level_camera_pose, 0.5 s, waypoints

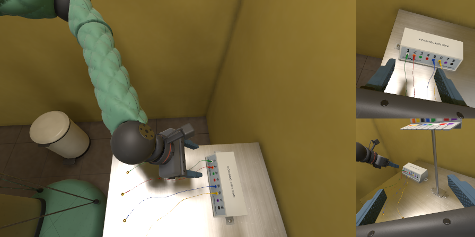R -58 331 -257, 58 30 76, 80 -1 -60, 110. L 55 487 141, 67 74 4, 6 -1 -100, 70. Camera 625, 1 87 49, 100 -1 0
R486583186558530576580499440110 L514622285567574504506499400070

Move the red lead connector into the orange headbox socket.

L513621285567574504506500400070
